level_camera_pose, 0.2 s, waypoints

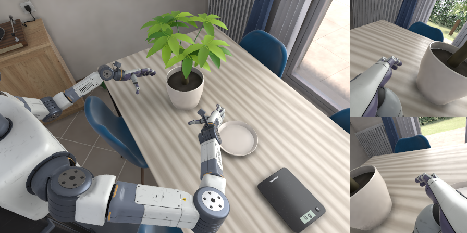R 85 855 646, -46 59 67, 83 1 56, 96, tips 15 -37 106, 21 129 107, 4 130 108, -13 131 104, -31 125 83. L -191 862 864, 71 59 -39, -47 -2 -88, 96, tips 15 36 106, 21 -130 107, 4 -131 108, -13 -131 104, -31 -124 84. Base. Camera 979, -4 80 60, 100 5 0
R521714411454559567583501556096t500500500i500500500m500500500r500500500l500500500 L452715466571559461453498412096t500500500i500500500m500500500r500500500l500500500 B500500500

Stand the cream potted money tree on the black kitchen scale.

R524722424451558565580500560096l500500501 L463722473571559461452499412096l500499499
